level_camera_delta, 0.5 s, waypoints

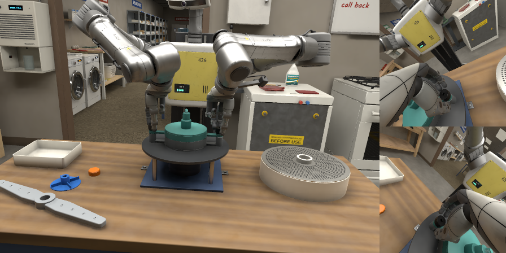R -105 268 839, 0 100 1, -21 -1 98, 38, tips 14 24 134, 26 78 135, 6 78 135, -11 43 71. L 104 269 826, -1 100 1, 21 1 -98, 38, tips 14 -24 134, 26 -77 135, 7 -78 135, -11 -43 71. Base. Camera 1245, 1 31 95, 100 -4 0

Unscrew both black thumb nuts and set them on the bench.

R499500500500542500499t500500500i500501500m500500500r500500500 L500499500500542498501t500501500i500500500m500499500r500500500 B500500500
